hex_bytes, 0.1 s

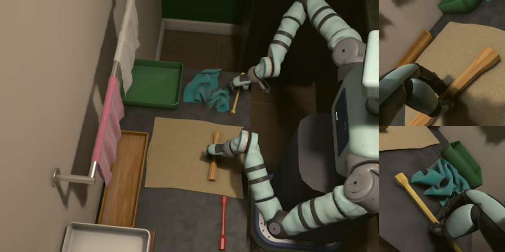R 220 1458 921, 0 100 0, -99 0 13, 5, tips 16 29 104, 18 47 105, 4 45 105. L 116 1449 629, -1 100 0, 99 1 -12, 14, tips 13 -26 104, 18 -52 105, 4 -53 105. Base. Camera 1471, 1 89 46, 100 -2 0

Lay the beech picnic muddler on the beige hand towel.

800800800800800800FFF800800800800800800800800800800800800800800800FF67F581A80D80B7F480C800800800800800800
